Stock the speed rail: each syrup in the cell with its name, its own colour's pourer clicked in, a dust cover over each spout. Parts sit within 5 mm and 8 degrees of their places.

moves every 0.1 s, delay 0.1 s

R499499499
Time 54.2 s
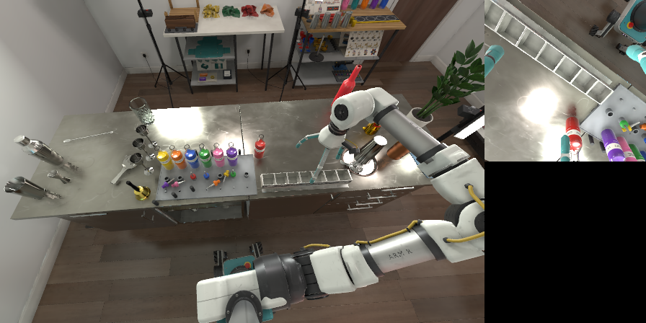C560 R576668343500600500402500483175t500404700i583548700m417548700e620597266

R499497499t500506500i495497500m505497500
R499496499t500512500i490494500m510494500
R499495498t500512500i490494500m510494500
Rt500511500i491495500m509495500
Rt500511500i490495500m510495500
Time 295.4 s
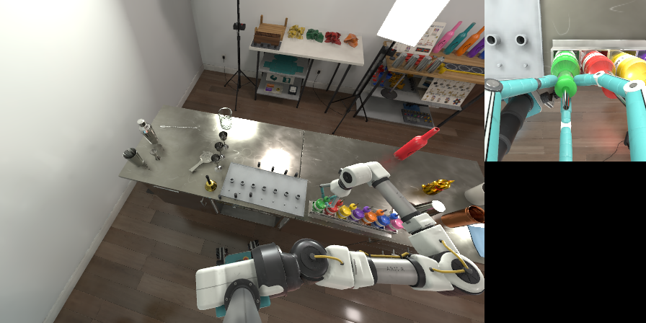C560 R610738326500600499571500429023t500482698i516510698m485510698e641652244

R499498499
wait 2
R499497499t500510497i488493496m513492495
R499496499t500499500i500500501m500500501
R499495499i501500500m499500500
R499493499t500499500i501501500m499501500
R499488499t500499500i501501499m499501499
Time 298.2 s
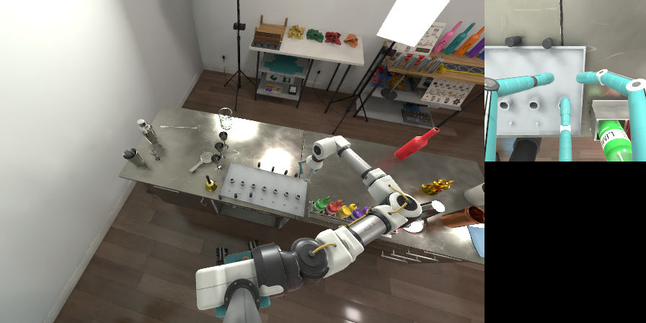C560 R594756370500600499571499429035t500476699i521512699m479512699e632663292

R488530529
R492517516
R496507507
hold
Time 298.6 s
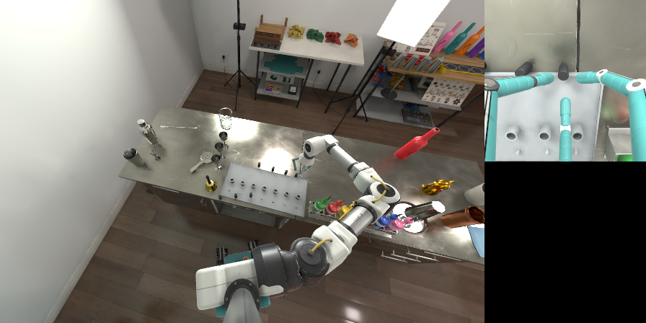C560 R590768380500600499571500429035t500476699i521512699m479512699e625669303

hold
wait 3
R499498498
hold
R499498498
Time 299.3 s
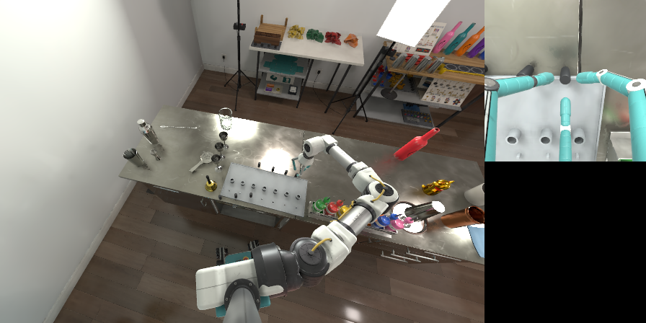C560 R590769381500600500571500429035t500476699i521512699m479512699e625669303

R499498498
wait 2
R499508498
R499517498
R499525498
R499526499e495507506
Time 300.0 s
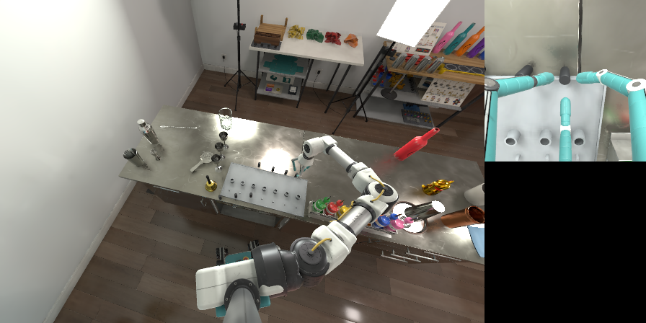C560 R590771381500600500571500429035t500476699i521512699m479512699e625670304

R499523499
R499518499
R499510499
hold
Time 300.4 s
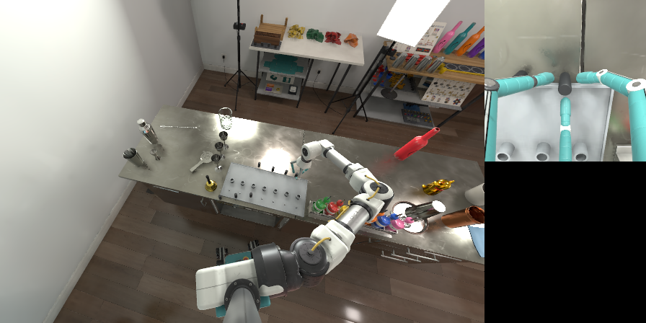C560 R589779381500600500571500429035t500476699i521512699m479512699e623671305

hold
hold
hold
Rt500504500i496497500m504497500
hold
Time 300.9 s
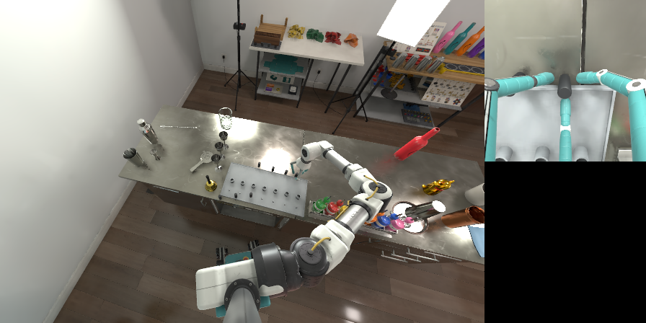C560 R590780381500600500571500429035t500476699i521512699m479512699e623672306

Rt500504500i496497500m504497500
Rt500504500i496498500m504498500
Rt500504500i496498500m504498500
Rt500504500i496498500m504498500
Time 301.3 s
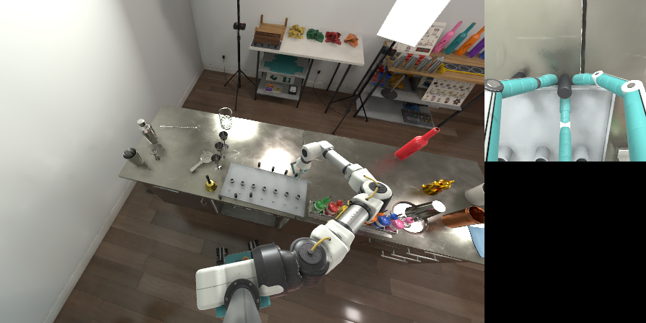C560 R590780381500600500571500429023t500482699i515509699m485509699e623672306

Rt500504500i496498500m504498500
Rt500504500i496498500m504498500
Rt500504500i496497500m504498500
Rt500502499i497498499m502498499
Rt500505498i492495497m507495497
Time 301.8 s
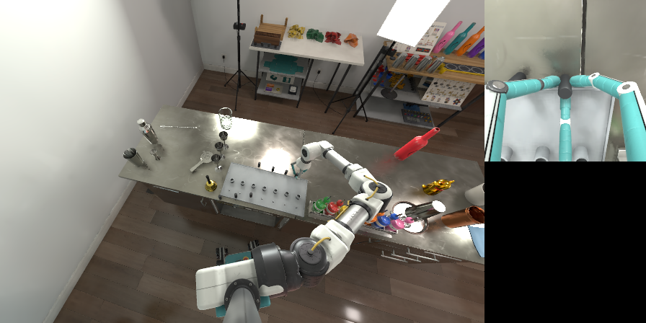C560 R590780381500600500571500429015t500486700i512507700m489507700e623672306

Rt500510496i487492494m513493494
R500492498t500511496i486492494m514493494
R502481496
R509471492
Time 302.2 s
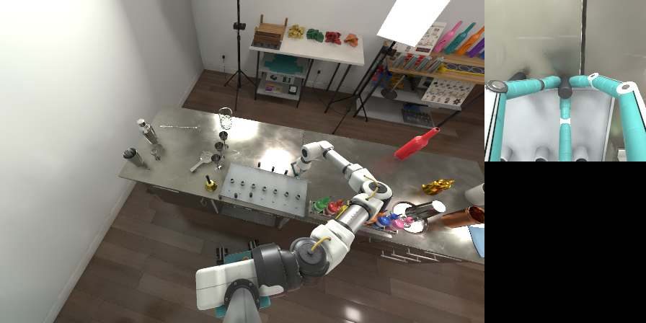C560 R590780381500600500571500429012t500487699i511506699m490506699e623671305

R519466484m512492495
R531466476t500509497i487491494
R540468469
R547469465
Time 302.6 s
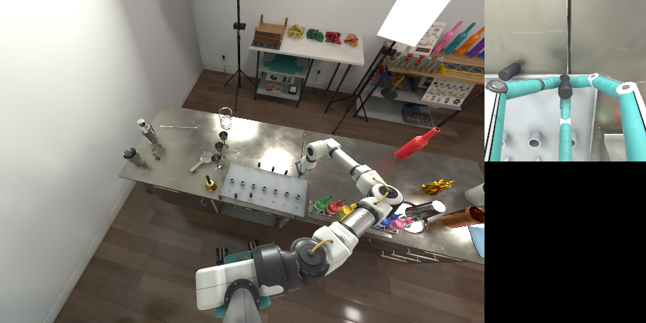C560 R595770377500600501571500429012t500487699i510507699m490506699e628667299

R550470463
R550470462
R550470462
R550470462
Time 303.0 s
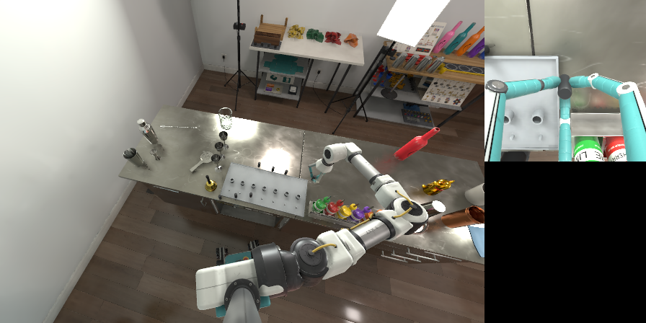C560 R612760366500600501571501429012t500487699i510506699m490506699e636661283

R550470462
R550470463
R550470463
R550470462
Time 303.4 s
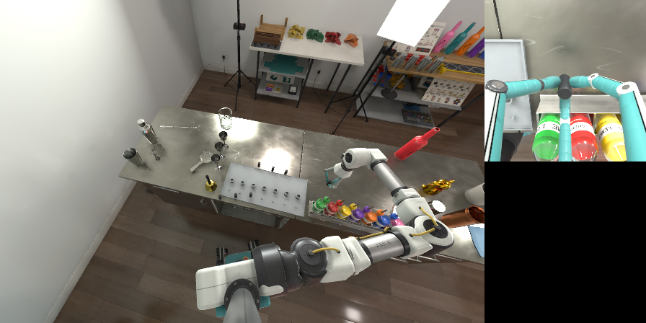C560 R629751354500600501571501429012t500487699i510506699m490506699e640655267

R550470462e503491461
R550470462
R550470462
R551470462i488491495m513494495
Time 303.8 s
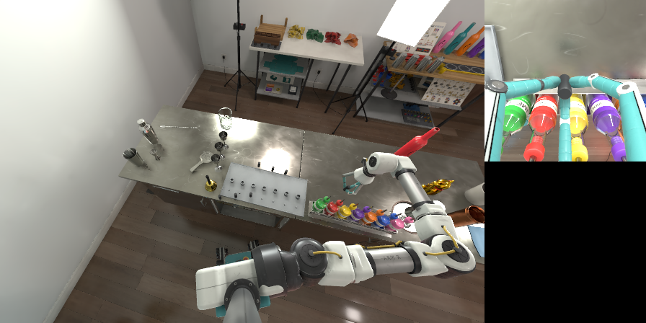C560 R646741341500600501571501429012t500486699i510506699m490506699e641651253

R550470463
R550470463
R550470463e498497481
R550470463e498499484
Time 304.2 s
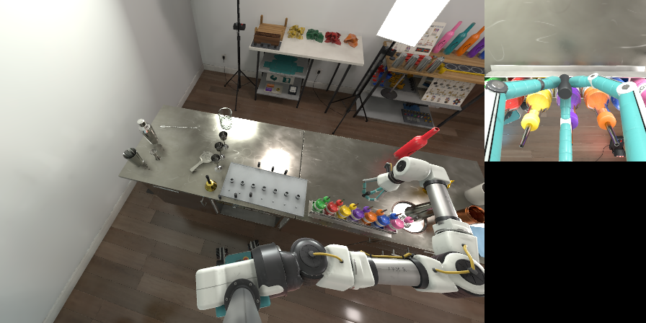C560 R663732329500600501571501429012t500487699i510506699m490506699e640648242

R550470463
R550470462
R550470463m512492495
R549470463
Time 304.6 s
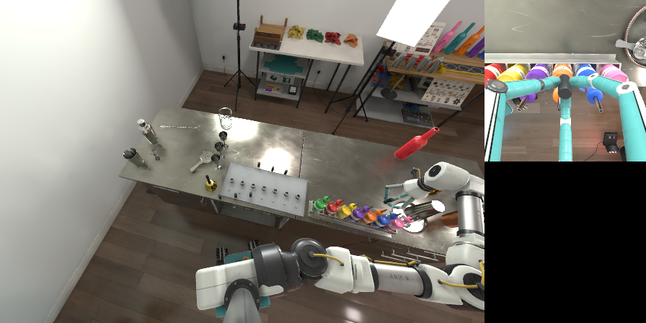C560 R681722317499600501571501429012t500487699i510506699m490506699e639647236

R548471464
R544475467
R537482472e502503513
R527494480e503504515
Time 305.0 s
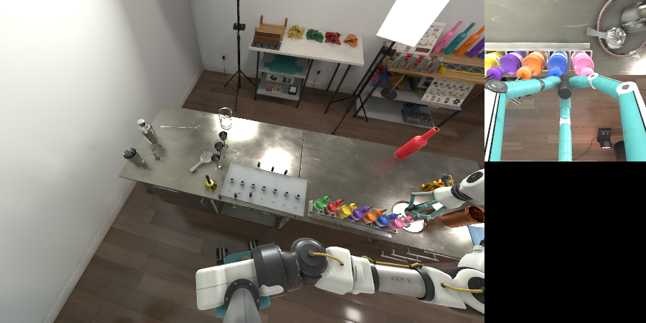C560 R697713305499600501571501429012t500486699i510506699m490506699e639644235

R516506488e503507513
R508512493499501499500e502507510
R502509497
hold
